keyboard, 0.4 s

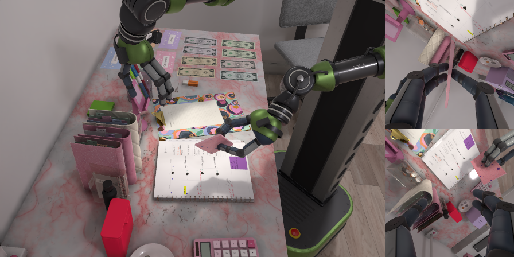R -89 486 629, 23 96 -15, 81 -27 -52, 87, tips 0 -52 146, 12 51 147, -12 51 147. L 93 595 579, -88 46 -8, 30 41 -86, 1, tips 0 9 143, 12 -9 146, -12 -9 146. Camera 773, 2 69 73, 100 -4 0

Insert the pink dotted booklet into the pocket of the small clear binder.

R> d9 r14 s63 q15 j2 L> a54 r19 s32 k14 e7 j3 x1
